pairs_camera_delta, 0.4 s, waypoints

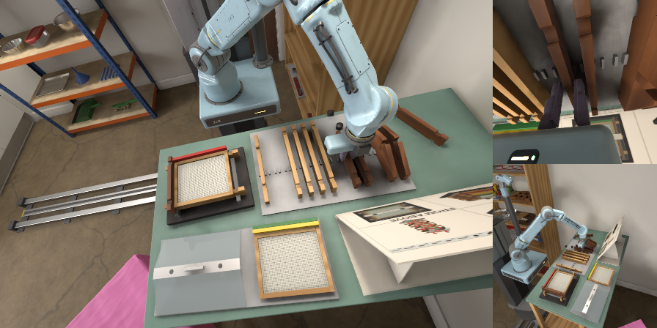R 299 -29 652, 19 49 85, 97 -20 -11, 18. Base. Camera 650, -19 -48 -86

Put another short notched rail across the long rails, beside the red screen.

position x=-2 y=+2 z=+3 grip=-18 | base forward=+0 left=+0 turn_left=+0.0
